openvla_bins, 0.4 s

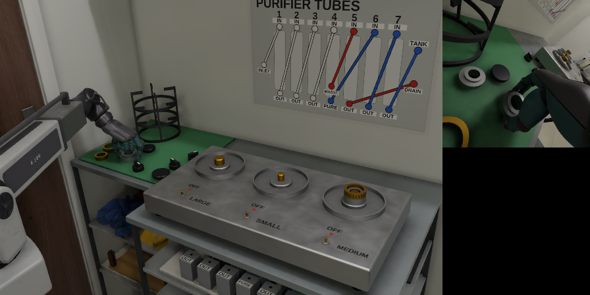R -317 25 1555, 7 90 44, 98 3 -21, 53, tips 15 11 122, 24 79 123, 7 80 123, -8 31 77, -18 32 69. Base. Camera 706, -7 -90 -44

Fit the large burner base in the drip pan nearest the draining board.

128 123 125 128 128 128 100 128 135 127 128 123 127 128 122 127 128 127 126 129 127 125 128 128 128
